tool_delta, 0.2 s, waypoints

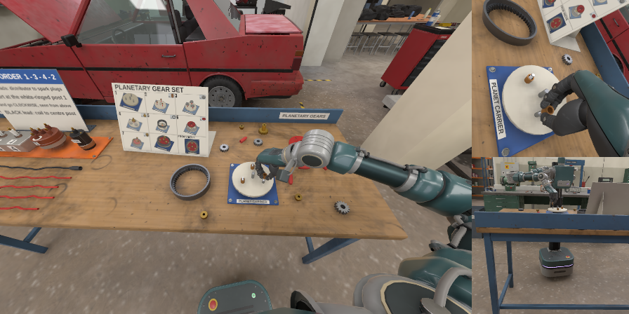R 102 460 326, 0 100 0, -72 0 69, 6, tips 15 35 124, 24 54 125, 7 59 125, -10 43 56, -22 42 51. Base. Head -9 48. Camera 1390, 0 74 67, 100 0 0

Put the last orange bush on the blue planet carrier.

R500500509501500500494t502515495i498493498m499491496r500500500l500500500 B500500500
